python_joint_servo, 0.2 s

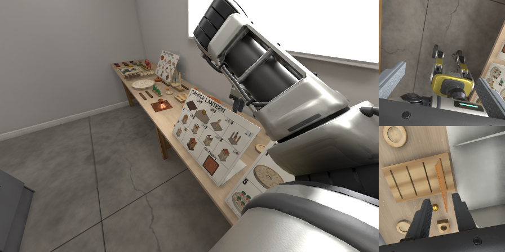R joints 114 6 116 84 60 67 103, 396 -529 1041, 0 0 -100, 0 100 0, 32. L joints 157 31 -107 84 146 -115 57, 305 152 1414, 0 0 -100, 0 -100 0, 110. Torso joints 489. Base. Head -35 40. Camera 110 -49 1372, 63 -44 -64, -57 -82 0
right.servo_j([1.990, 0.103, 2.031, 1.458, 1.053, 1.168, 1.790])
right.gripper.move(0.032)
left.servo_j([2.747, 0.539, -1.870, 1.461, 2.547, -2.010, 0.994])
left.gripper.move(0.110)
torso.move(0.489)
base.move(0.000, 0.000, 0.000)
head.move(-0.609, 0.696)

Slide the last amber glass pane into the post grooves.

right.servo_j([1.984, 0.106, 2.039, 1.466, 1.065, 1.151, 1.782])
